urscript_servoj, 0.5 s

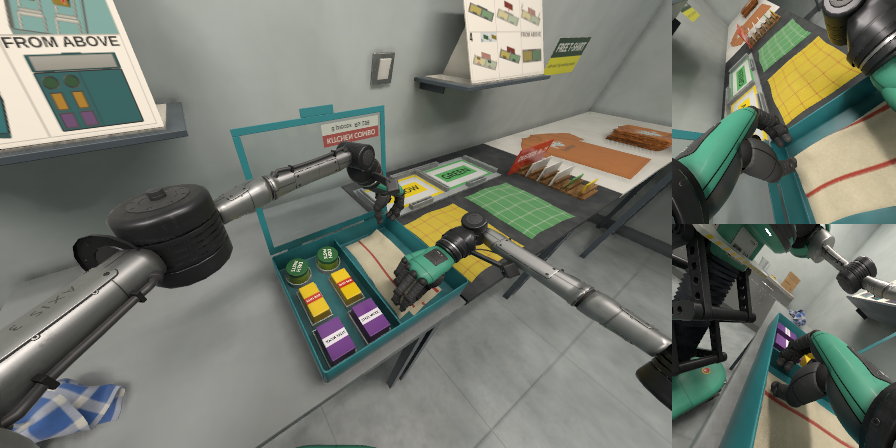R joints 51 46 -52 80 125 -93 -97, 413 -156 34, -24 40 -88, -45 76 47, 23, tips 16 28 124, 24 65 125, 6 66 126, -10 40 66, -21 39 60. L joints 90 -2 -85 45 90 -53 -16, 624 -135 104, 0 0 -100, -51 86 0, 22, tips 15 -28 125, 24 -65 125, 6 -65 125, -10 -40 66, -22 -39 59. Torso joints 231. Base. Head 0 33. Camera 150 0 491, 76 0 -66, 0 -100 0
servoj([0.8877, 0.8093, -0.9088, 1.3943, 2.1742, -1.6309, -1.6951]) # right
rq_move(195) # right
set_thumb([0.016, 0.028, 0.124]) # right
set_index([0.024, 0.065, 0.125]) # right
set_middle([0.006, 0.066, 0.126]) # right
set_ring([-0.010, 0.040, 0.066]) # right
set_little([-0.021, 0.039, 0.060]) # right
servoj([1.5761, -0.0319, -1.4789, 0.7905, 1.5754, -0.9183, -0.2811]) # left
rq_move(196) # left
set_thumb([0.015, -0.028, 0.125]) # left
set_index([0.024, -0.065, 0.125]) # left
set_middle([0.006, -0.065, 0.125]) # left
set_ring([-0.010, -0.040, 0.066]) # left
set_little([-0.022, -0.039, 0.059]) # left
set_torso([0.231])
set_base([0.000, 0.000, 0.0000])
set_head([0.0017, 0.5748])

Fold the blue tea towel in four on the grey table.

servoj([1.0269, 0.9072, -0.9182, 1.5796, 2.0867, -1.6253, -1.5152]) # right
set_thumb([0.015, 0.028, 0.124]) # right
set_index([0.023, -0.066, 0.125]) # left
set_little([-0.021, -0.039, 0.059]) # left
set_base([0.000, 0.000, 0.0001])
